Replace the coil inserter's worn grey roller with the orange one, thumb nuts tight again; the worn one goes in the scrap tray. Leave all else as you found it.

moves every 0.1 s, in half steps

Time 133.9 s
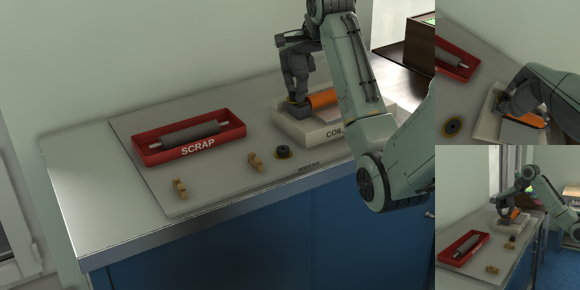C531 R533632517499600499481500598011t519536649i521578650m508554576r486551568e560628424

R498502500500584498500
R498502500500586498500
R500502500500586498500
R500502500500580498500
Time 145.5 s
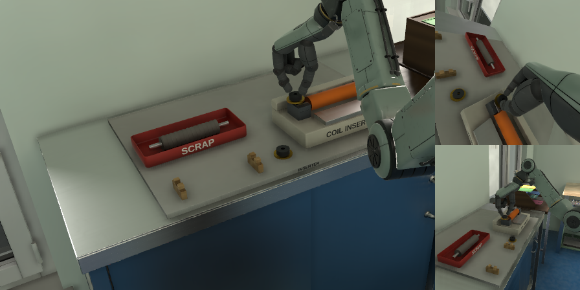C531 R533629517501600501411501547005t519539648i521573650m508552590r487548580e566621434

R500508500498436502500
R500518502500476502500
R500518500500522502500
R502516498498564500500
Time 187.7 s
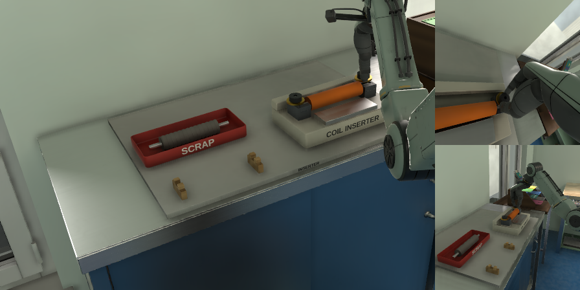C531 R575631536500600500521500598012t519535648i521578650m509554575r486552567e573622434

R498496502t500499500i500499500
R498494502i500501500
R500486500
R500478500t501500500i500501500
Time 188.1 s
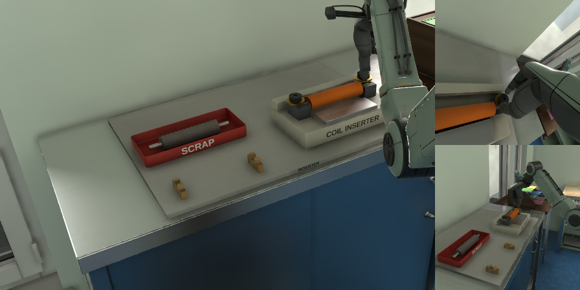C531 R575629536500600500521500598014t519534648i520579650m509554575r486552567e573621434

R500484500t500497500i499502500m500499502r500499502
Rt500496500i499504500m500499507r500498506
Rt500496500
Rm499500507r500499506
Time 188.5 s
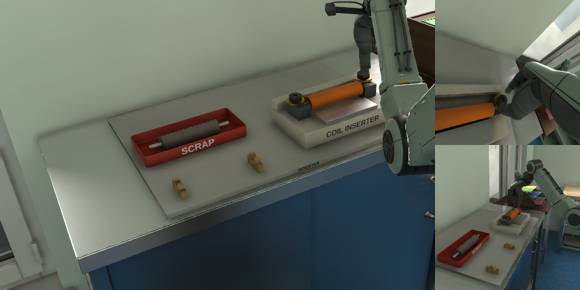C531 R575628536500600500521500598020t519530648i520583650m509553582r487550573e573620435

R500500500500494500500t500502500i500499500m499499509r500498507
R500500500500462500500t500505500i500495500
R500500500498430500500i501491500m500500505r500499504
R502500500500416500500t500504500i500496500
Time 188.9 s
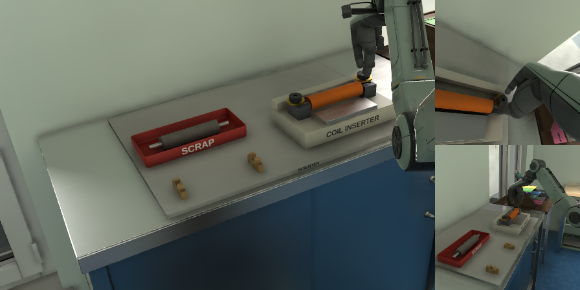C531 R575628536501600500485500599012t519534648i521577650m508552589r487548579e577619436

R502500500500414502500t500503500i500496500
R502500498500414502500t500503500i500497500
R502498500500416502500t500503500
R500498500500418502500t500499500i500499500
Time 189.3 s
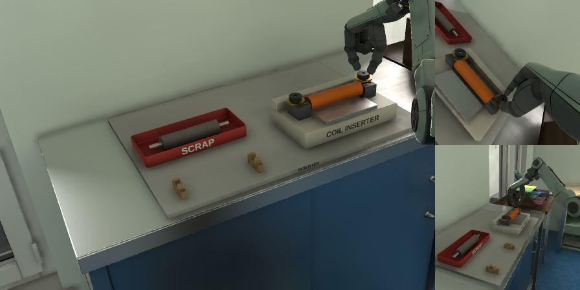C531 R575628536501600500428501569007t520537648i521574650m508553590r487548580e586612443

R500498500500422502500t501506499i501494499m500500498r500500499
R502500500500434500500t500501500i500499500m499500500r500500501
R500498500500464500500t500502499i500497499m500499500r500500499
R500498498500490502500t499499501i499503501m500500501r500500501
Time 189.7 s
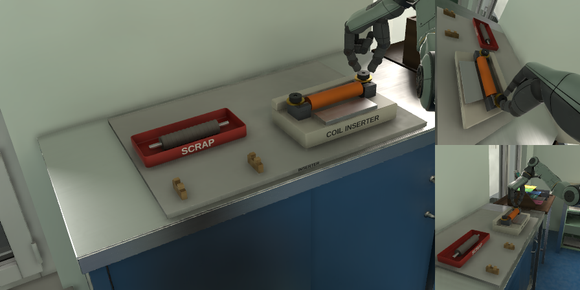C531 R575628536500600500407500537004t520539648i521571649m508552589r487548579e589600451

hold
Rt500500501
R500504502
R498516502
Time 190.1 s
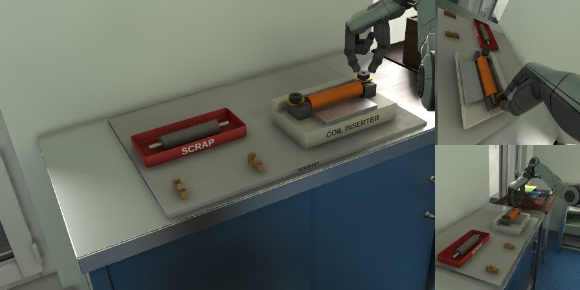C531 R575629536500600500407500537006t519539649i521574651m508552590r487548580e590600451

R498522500500510500500
R500514498500536500500
R500514498498562500500
R500514500498574500500
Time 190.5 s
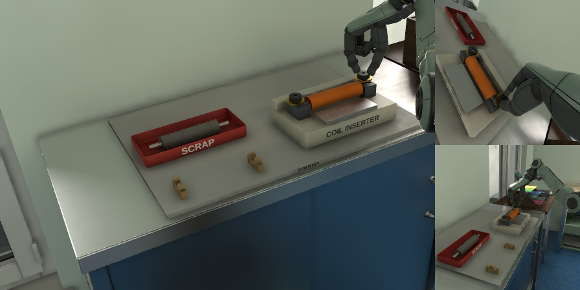C531 R575630536500600500424499565006t518539649i521573650m508552590r487548580e588608445

R500514500498580500500
R500514500500584498500
R500514500500584498500t502500500i500501500
R500514498498584500500
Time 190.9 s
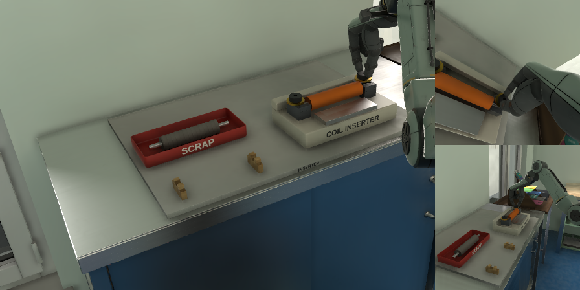C531 R575630536500600501477499597006t518538649i521573650m508553590r487548580e581618437

R500514500498586500500
R500512500498586500500
R500512498498586498500
R500512500498586498500t503501500
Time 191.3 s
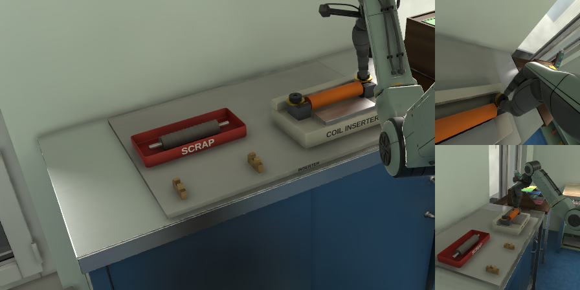C531 R575630536499600501541500591006t519538649i521574650m508553590r487548580e571621435

R500512500498584498500
R500512500498584498500
R500514500498586500500
R500512500498584500500
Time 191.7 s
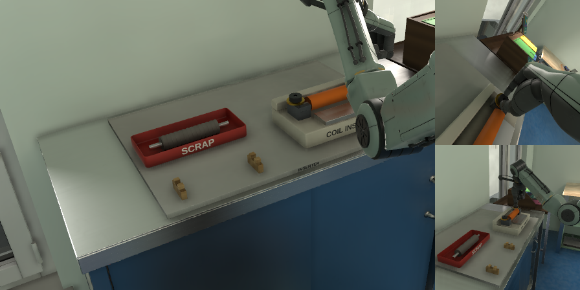C531 R575630536499600501587500549006t519538649i521573650m508553590r487548580e563614441

R498502500498556498500t502502500
R498490500i499501500
R500488500498476500500
R502492498500438500500t499500500
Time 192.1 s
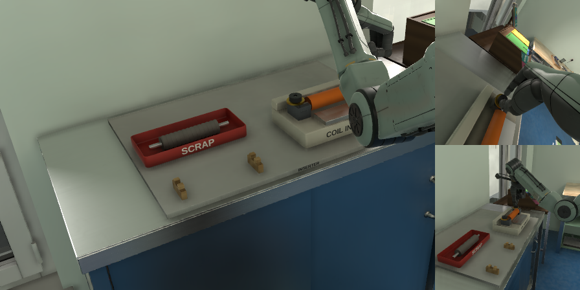C531 R575628536500600500588500548005t521540649i521574650m508553590r487548580e561610444

R502498498500420500500
R500500498500414500500i500499500
R500500500502412500500t499499500
R502500500502414500500
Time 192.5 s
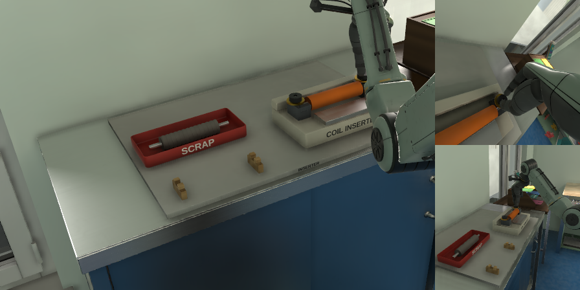C531 R575628536501600500548500588005t520540649i521573650m508553590r487548580e568619436

R502500500500416502500
R502500500500416502500
R502498500500416502500
R500500500500418502500
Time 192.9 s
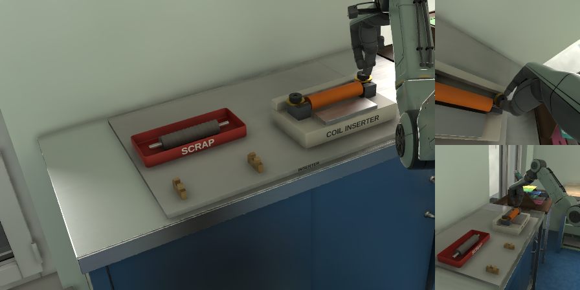C531 R575628536501600500477501597005t520539649i521573650m508553590r487548580e578619436

R500500500500416502500
R500498500500416502500
R502498500500418502500
R502500500500422502500
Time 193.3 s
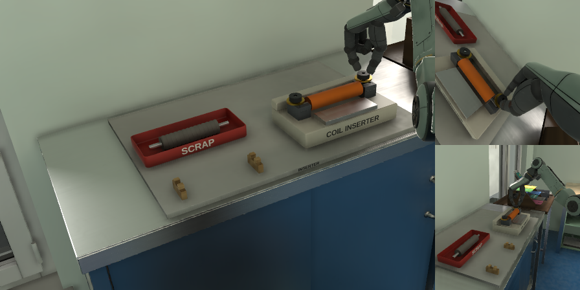C531 R575628536501600500423501564005t520539649i521573650m508553590r487548580e586610443

R500500500500424502500
R500506500500446502500
R500518500500478502500
R500518500498514500500
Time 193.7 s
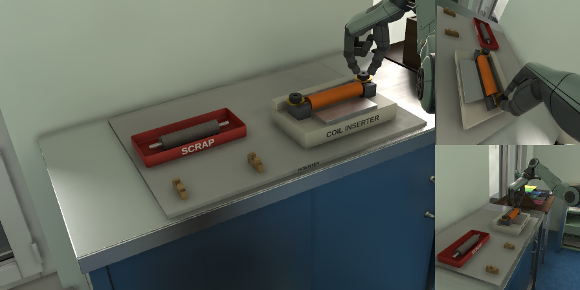C531 R575630536500600501408500538005t519539649i521573650m508553590r487548580e589601450

R500514498498550500500i500501500
R500514500500570500500
R500514500500576500500
R500514500498582500500
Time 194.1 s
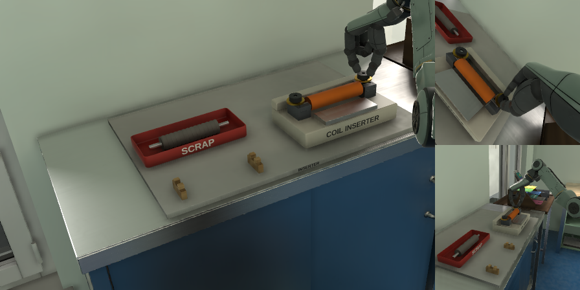C531 R575630536500600501433499574006t518538649i521573650m508553590r487548580e586612442

R500512500498586500500t502500500i499502501
R500512500500586500500
R500512500500586500500
R500512500498586500500t502501500
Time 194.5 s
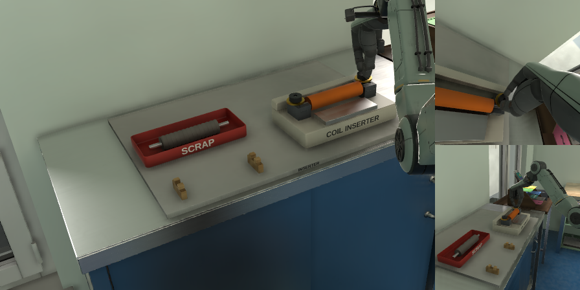C531 R575630536499600501499499600006t519538648i521573650m508553590r487548580e578620435

R500512500498586498500t502501500
R500514500498586498500
R500512500500586500500t502501500i499502501
R500512500500586500500
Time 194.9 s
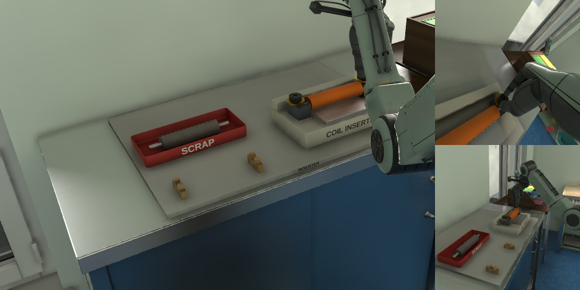C531 R575630536499600501559500580006t519538648i521573650m508553590r487548580e568619436

R500512500498586498500i499503501
R500514500498586498500t502501501
R500510500498576498500
R500498500498544500500
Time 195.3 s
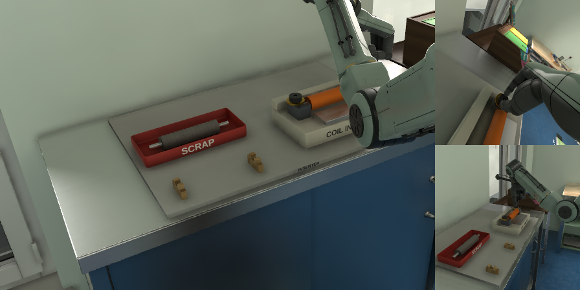C531 R575630536500600501593500536006t519539649i521574651m508553590r487548580e561610444

R500490500t502501500
R502490500
Rt500500499i500500499
Rt499500499i500499499
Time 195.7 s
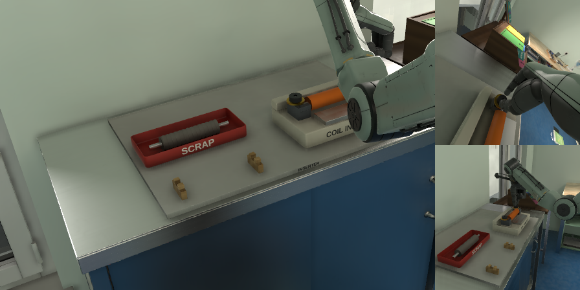C531 R575628536500600500594500533006t521539649i521575650m508553590r487548580e560608445

Ri500498499
R500500500500490500500t499499500i500499500
R500500500500458500500
R500500498500428500500
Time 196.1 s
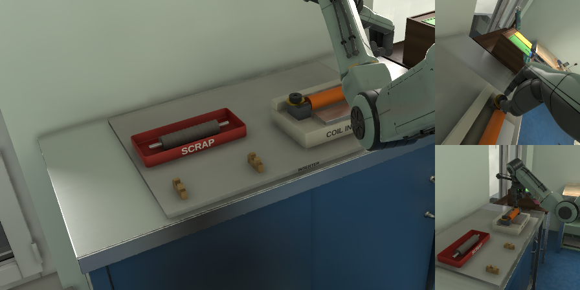C531 R575628537500600500589500547006t520539649i521574650m508553590r487548580e561611443

R500500498500416500500
R502500500500414500500
R502500500502414500500
R500500500502414500500
